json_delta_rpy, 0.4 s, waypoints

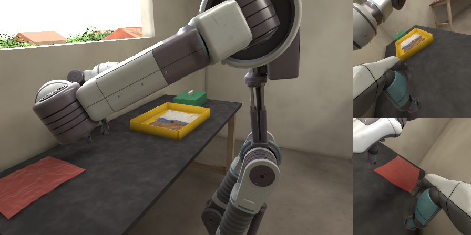R 834 -56 111, -1 1 -100, 22 97 1, 74, tips 21 11 153, 30 106 155, 5 105 155. L 643 -14 110, 0 -1 -100, 22 97 -1, 74, tips 21 -11 153, 30 -105 155, 5 -105 155. Base. Camera -19 861 565, 28 -90 -35, -96 -29 -3

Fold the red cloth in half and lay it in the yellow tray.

{"right": {"position": {"x": 0.5, "y": 0.3, "z": -0.6}, "rotation": {"roll": -0.1, "pitch": 0.0, "yaw": 0.0}, "thumb": {"thumb_x": 0.1, "thumb_y": 0.6, "thumb_z": 0.0}, "index": {"index_x": -0.2, "index_y": -0.2, "index_z": 0.0}, "middle": {"middle_x": 0.1, "middle_y": -0.5, "middle_z": 0.1}}, "left": {"position": {"x": 0.5, "y": 0.5, "z": -0.3}, "thumb": {"thumb_x": 0.1, "thumb_y": -0.7, "thumb_z": 0.0}, "index": {"index_x": 0.0, "index_y": -0.2, "index_z": 0.0}, "middle": {"middle_x": 0.0, "middle_y": -0.2, "middle_z": 0.0}}, "base": {"forward": 14.3, "left": 60.4, "turn_left": 0.0}}
